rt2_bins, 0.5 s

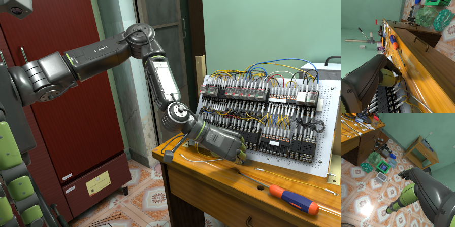R 522 32 295, 0 0 -100, 100 0 0, 96, tips 15 -12 123, 21 106 124, 4 106 125, -13 107 122, -28 104 102. L 485 527 29, 11 66 -75, -99 12 -4, 0, tips 14 -40 125, 17 -50 125, 6 -44 67, -10 -41 60, -21 -40 55. Camera 767 28 425, -68 63 -38, 71 69 -12

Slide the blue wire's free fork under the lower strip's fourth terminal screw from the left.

0 128 128 128 128 128 128 0 128 128 128 128 128 128 128 128 128 128 128 128 128 128 128 120 129 136 136 117 116 254 128 128 128 128 128 128 128 128 129 128 128 128 128 128 128
